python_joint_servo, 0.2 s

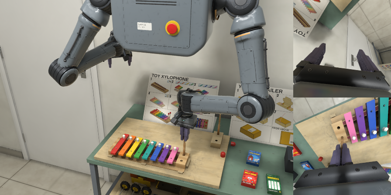R joints -20 20 -60 106 35 -77 36, 130 -57 154, 0 0 -100, 15 99 0, 7. L joints -26 30 -5 138 32 -90 26, 348 365 394, 39 27 -88, -57 82 0, 94. Torso joints 736. Base. Camera -971 -314 944, 83 33 -46, 36 -93 -3
right.servo_j([-0.350, 0.348, -1.042, 1.848, 0.611, -1.337, 0.622])
right.gripper.move(0.007)
left.servo_j([-0.456, 0.524, -0.096, 2.406, 0.555, -1.571, 0.447])
left.gripper.move(0.094)
torso.move(0.736)
base.move(0.000, 0.000, 0.000)

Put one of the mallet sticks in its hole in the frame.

right.servo_j([-0.362, 0.337, -1.023, 1.837, 0.602, -1.323, 0.612])
right.gripper.move(0.000)
